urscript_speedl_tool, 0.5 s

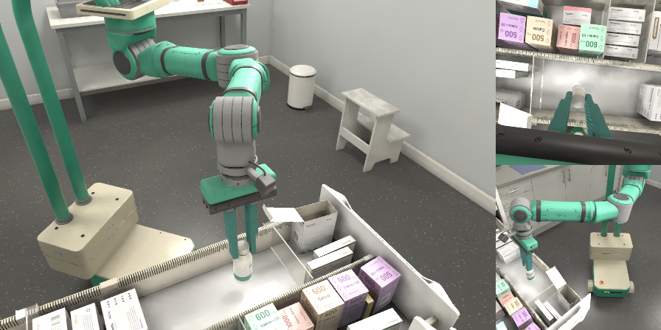R -3 563 496, 5 99 -11, -91 0 -41, 26. Camera 703, 1 59 81, 100 -1 0

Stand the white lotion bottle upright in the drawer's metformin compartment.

speedl(in_tool([-0.011, 0.000, 0.087, 0.00, 0.00, 0.00]), a=5)
rq_move(210)
